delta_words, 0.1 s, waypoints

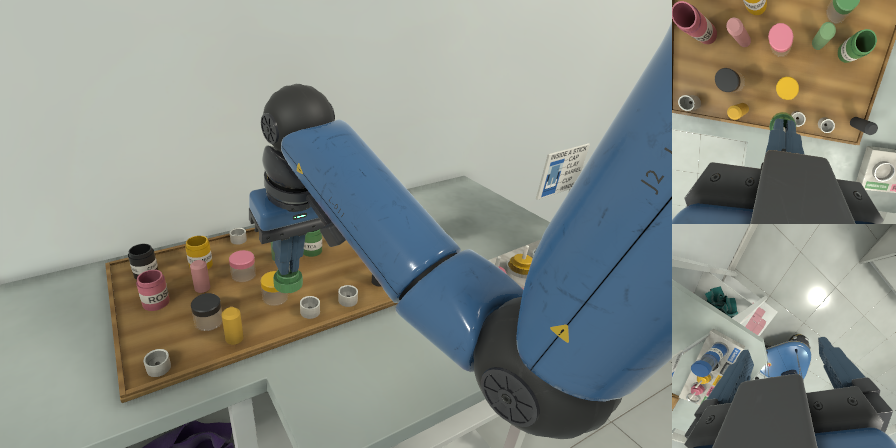R 664 270 692, 0 100 0, 97 0 -24, 94. L -66 358 505, -12 97 22, 88 1 47, 4. Base. Camera 475, 0 51 86, 100 -1 0

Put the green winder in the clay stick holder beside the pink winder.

R right 0 ccw 1 L right 81 down 5 away 13 cw 11 tipright 1 close 4 B500499500
